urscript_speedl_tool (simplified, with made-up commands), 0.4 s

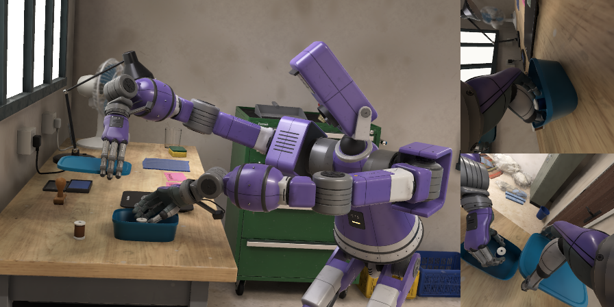R -260 345 1404, -4 100 -1, 13 -1 -99, 96, tips 16 -11 122, 22 113 120, 2 114 123, -15 117 118. L -182 475 1396, -73 62 -29, 37 0 -93, 39, tips 15 -20 125, 21 -73 126, 4 -74 126, -12 -74 122. Camera 516, 2 19 98, 100 -9 0

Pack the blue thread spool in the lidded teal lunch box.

right: speedl(in_tool([0.000, 0.000, 0.000, 0.00, 0.00, 0.00]), a=5)
right: rq_move(2)
right: set_thumb([0.000, 0.000, 0.000])
right: set_index([0.000, 0.000, 0.000])
right: set_middle([0.000, 0.000, 0.000])
right: set_ring([0.000, 0.000, 0.000])
left: speedl(in_tool([-0.075, 0.023, -0.092, 0.00, 0.00, 0.00]), a=5)
left: rq_move(151)
left: set_thumb([0.000, 0.000, 0.000])
left: set_index([0.000, 0.000, 0.000])
left: set_middle([0.000, 0.000, 0.000])
left: set_ring([0.000, 0.000, 0.000])
